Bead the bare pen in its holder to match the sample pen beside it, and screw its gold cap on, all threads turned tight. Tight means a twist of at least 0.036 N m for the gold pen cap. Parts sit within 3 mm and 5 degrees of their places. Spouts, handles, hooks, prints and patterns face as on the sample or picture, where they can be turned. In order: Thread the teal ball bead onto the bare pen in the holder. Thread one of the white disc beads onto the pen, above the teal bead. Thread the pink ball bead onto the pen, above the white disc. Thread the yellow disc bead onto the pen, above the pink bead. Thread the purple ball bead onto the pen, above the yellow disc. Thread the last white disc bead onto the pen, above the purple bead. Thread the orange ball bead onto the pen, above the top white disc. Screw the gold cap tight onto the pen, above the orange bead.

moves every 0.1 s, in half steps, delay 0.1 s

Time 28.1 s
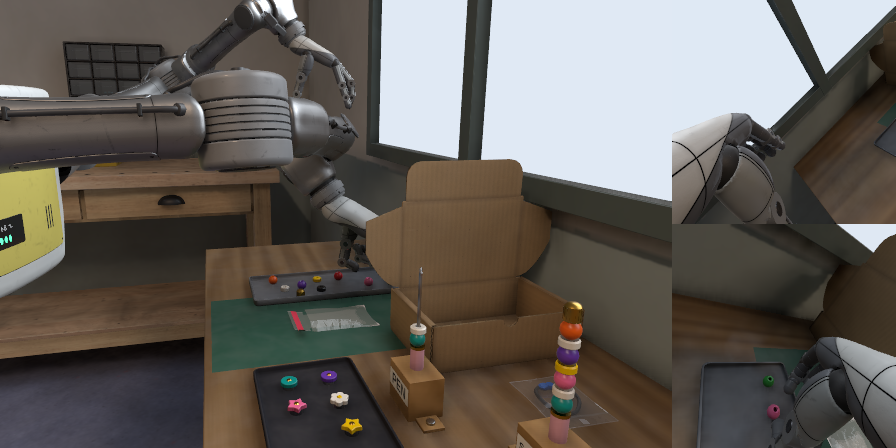C513 R515571459505599511591500459019t516526622i517575623m506547580r489543571e475502380 L492494531500600500400500498103t509510633i525388635m506387635r489387631e395483564

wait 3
R500498496
hold
R498498496
hold
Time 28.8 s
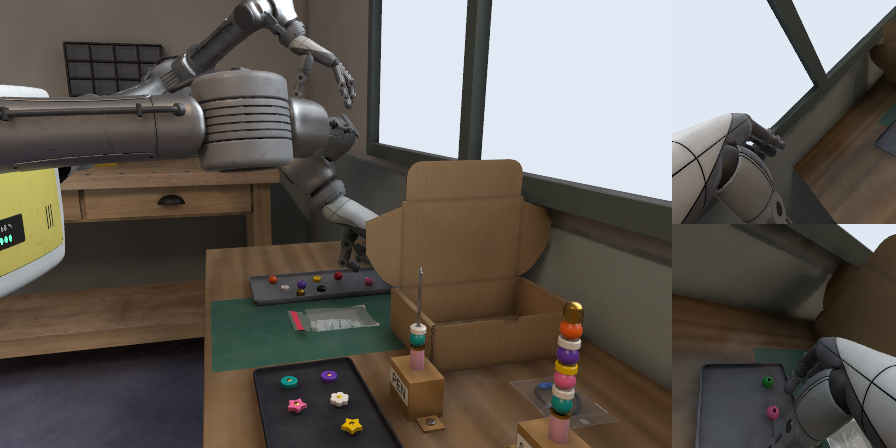C513 R516571459505599511591500459019t516526622i517575623m506547580r489543571e475502380 L492494531500600500400500498103t509510633i525388635m506387635r489387631e395483564

hold
R500512502t500502500i500499500
R500524504t501505500i501495500
R500528502
R500522500t501505500i501495500
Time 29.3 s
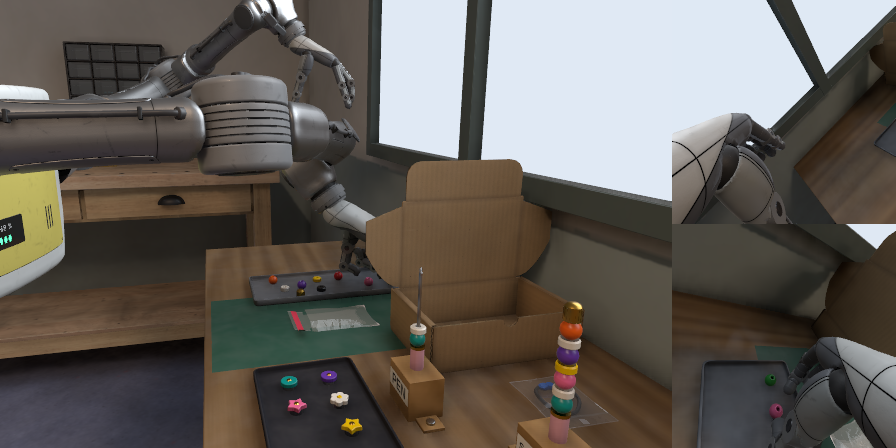C513 R516574460505599511591500459014t516529622i518572623m506547580r489543571e475504381 L492494531500600500400500498103t509510633i525388635m506387635r489387631e395483564

R498512500t501505500i500495500
Rt501505500
Rt501505500i500495500
Rt501505500i501495500
